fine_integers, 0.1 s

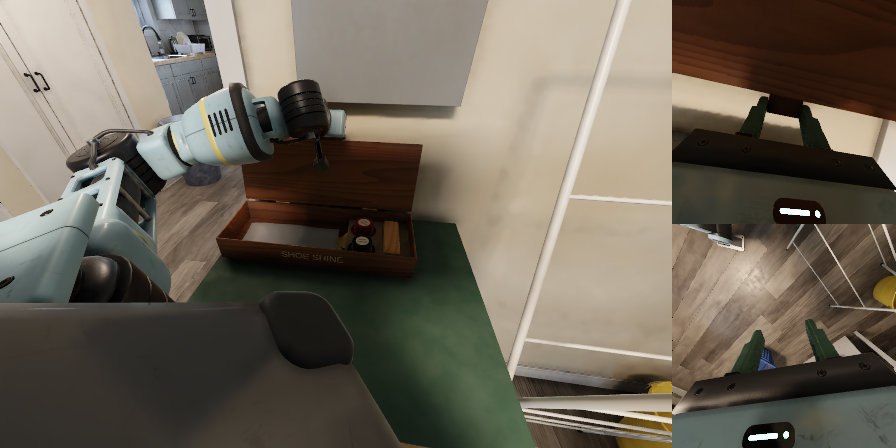R 403 -280 150, 0 0 -100, 93 37 1, 58. L 462 644 251, 54 72 -44, -80 60 0, 44. Base. Head 61 36. Camera 180 76 448, 38 71 -59, 88 -48 0
40309,-27963,15002,17586,25998,68,5787,46156,64436,25080,-9304,18561,5744,4392,0,0,0,10722,6367

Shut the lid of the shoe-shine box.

40282,-27945,15018,17584,25995,67,5787,44708,62813,25285,-9536,19037,5556,3991,2,-1,0,10704,6368
